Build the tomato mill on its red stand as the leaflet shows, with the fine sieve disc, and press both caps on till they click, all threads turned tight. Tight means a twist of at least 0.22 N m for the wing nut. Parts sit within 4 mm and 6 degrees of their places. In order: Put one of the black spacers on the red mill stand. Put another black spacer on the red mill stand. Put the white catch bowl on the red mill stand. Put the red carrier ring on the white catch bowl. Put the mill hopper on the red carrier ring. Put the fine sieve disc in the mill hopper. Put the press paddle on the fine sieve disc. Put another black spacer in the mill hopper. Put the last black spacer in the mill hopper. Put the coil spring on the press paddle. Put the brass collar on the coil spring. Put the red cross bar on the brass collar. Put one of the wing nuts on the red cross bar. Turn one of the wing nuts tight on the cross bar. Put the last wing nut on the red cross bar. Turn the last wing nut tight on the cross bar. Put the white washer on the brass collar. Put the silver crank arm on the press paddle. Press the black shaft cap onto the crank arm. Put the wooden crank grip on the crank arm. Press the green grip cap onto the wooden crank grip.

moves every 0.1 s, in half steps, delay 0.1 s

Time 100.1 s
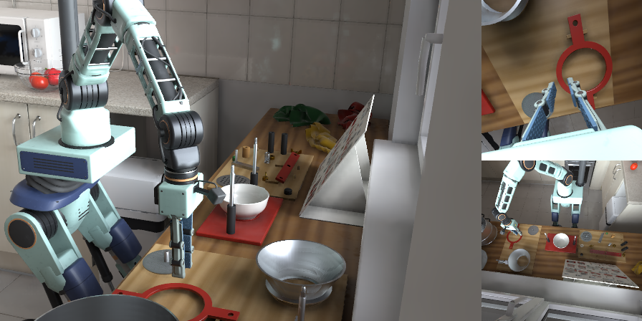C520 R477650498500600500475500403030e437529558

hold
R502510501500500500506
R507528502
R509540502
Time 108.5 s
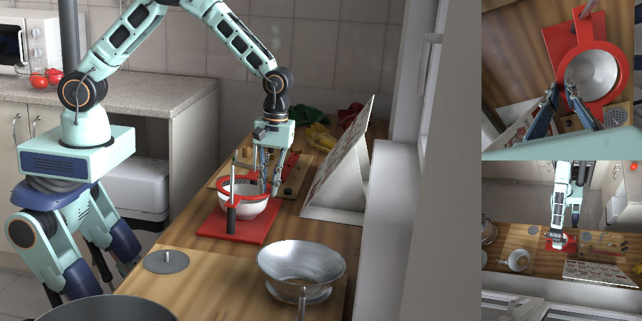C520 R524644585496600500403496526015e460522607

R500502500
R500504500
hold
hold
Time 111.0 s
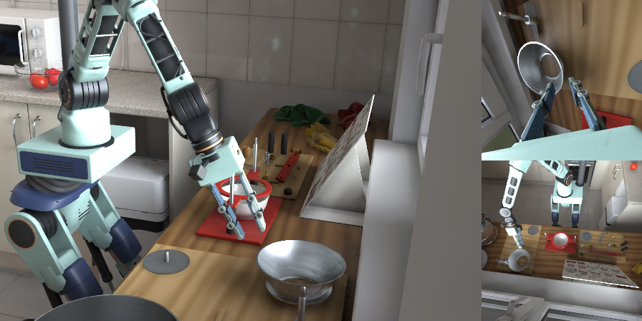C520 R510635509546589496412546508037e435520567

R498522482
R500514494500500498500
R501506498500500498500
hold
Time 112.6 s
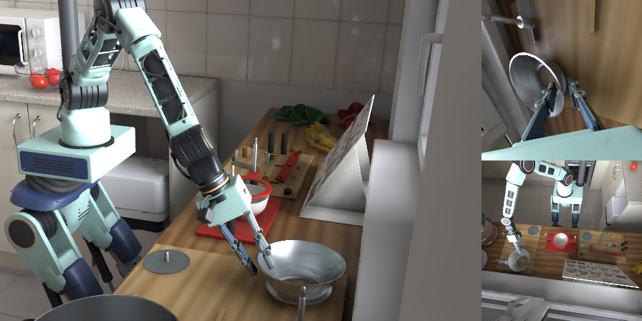C520 R516651503550587496413550507029e439532556

hold
hold
hold
hold
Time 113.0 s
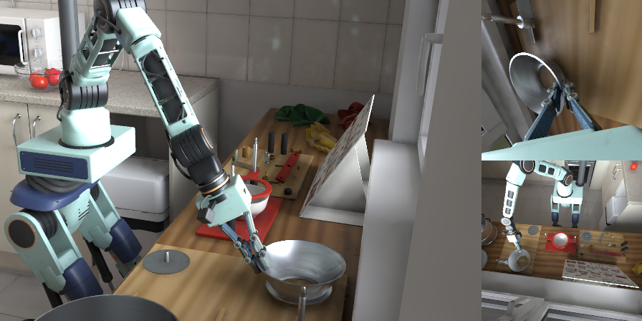C520 R516651503550587496413550507003e439532556

hold
hold
hold
R498470509500496500500
R494438518500492500500
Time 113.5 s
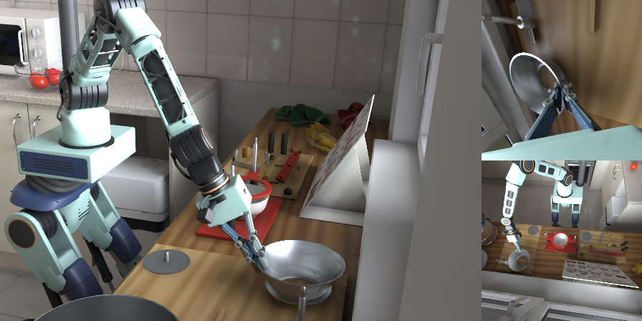C520 R516650503550587496413550507003e439532556

R486414543500486500500
R477406566500478498500
R474404577500474498500
R474404579500472500500
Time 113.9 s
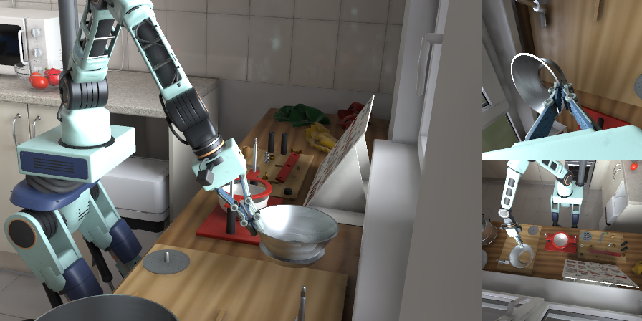C520 R512632514550587502413550495003e433521565

R475406581502470500500
R475406581502470500500
R473404581501472498500
R474406583501470498500
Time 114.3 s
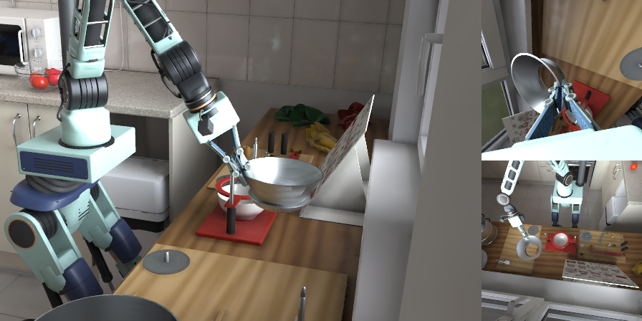C520 R507611531548587513416549476003e424510579

R471418590502468500500
R469436599502466500500
R465472608502462500500
R464510610502460500500
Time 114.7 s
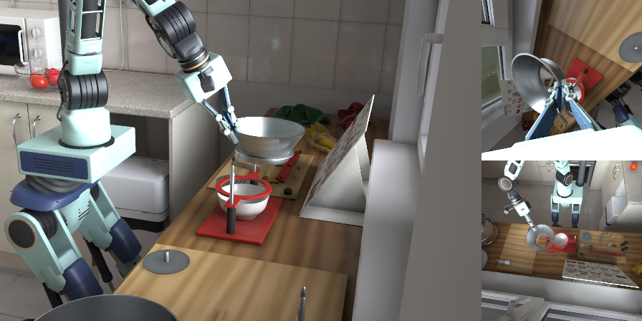C520 R500596552543587524425550456003e415503593

R470556594502466500500
R477588572502474500500
R484594550502482500500
R489582532502488500500
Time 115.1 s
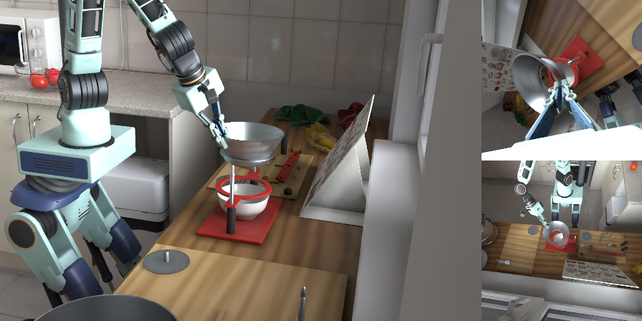C520 R494610571536587534437550440003e413501598

R494560518
R498536507
R498518500
R500508498500498498500
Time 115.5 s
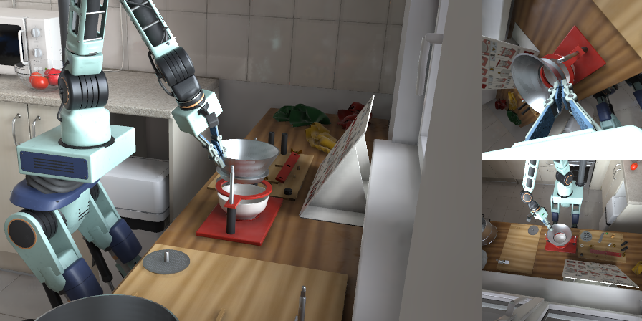C520 R492621574535587536439550438003e417503592

hold
R500500500502500500500
hold
R500498500501500498500
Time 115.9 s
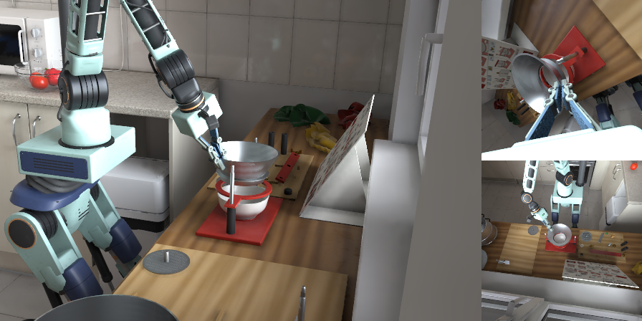C520 R493622574535587536439550438003e418504591

hold
hold
R503512503504500499500
R504526507505500497500
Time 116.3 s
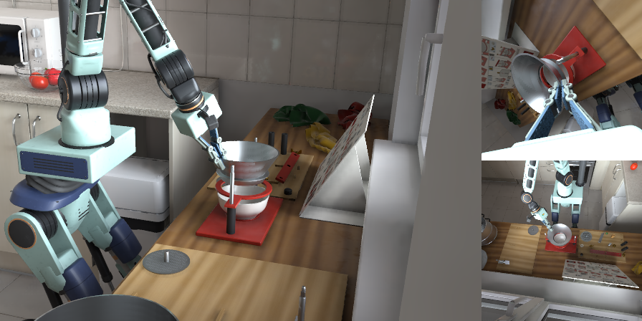C520 R493622574535586536440550438003e418503591

R503530505505500497500
R500524502
R500520500e505508478
R500520500
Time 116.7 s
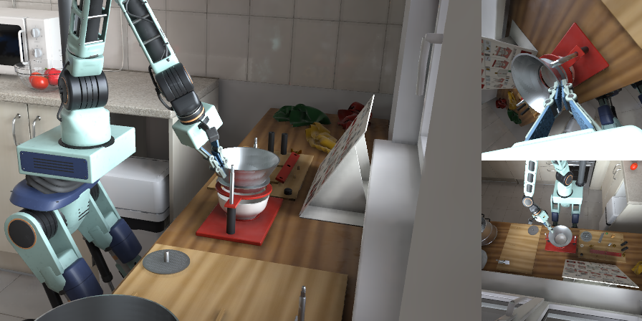C520 R493629575536585538441553439003e420505587

R500518500
R500516500
hold
hold
